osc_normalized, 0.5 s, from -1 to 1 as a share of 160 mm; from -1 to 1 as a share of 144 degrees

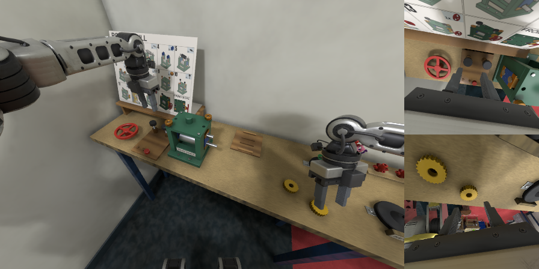R 255 -357 898, -50 -5 -87, 11 -99 0, 55. L 594 205 995, 0 -1 -100, -47 -88 1, 42. Base. Camera 122 -1 1292, 72 -1 -70, -1 -100 0

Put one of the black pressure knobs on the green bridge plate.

[0.000, 0.000, 0.000, 0.000, 0.000, 0.000, -0.01, 0.019, 0.051, -0.272, 0.000, 0.001, 0.202, 0.24, 0.000, 0.000, 0.000]
